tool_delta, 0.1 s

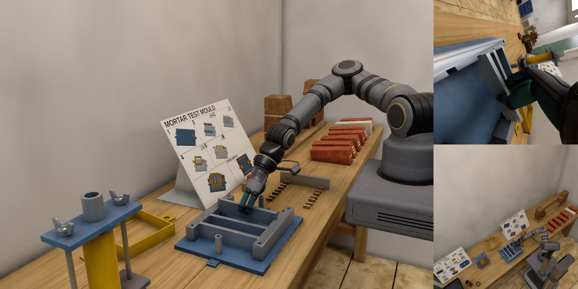R 62 447 891, -34 93 13, -45 -4 -89, 5, tips 15 32 102, 20 50 103, 4 49 102. Base. Camera 508, -1 29 96, 100 4 0

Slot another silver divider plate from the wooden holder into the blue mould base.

R505499511500500500496t501517491i498492496m500492496
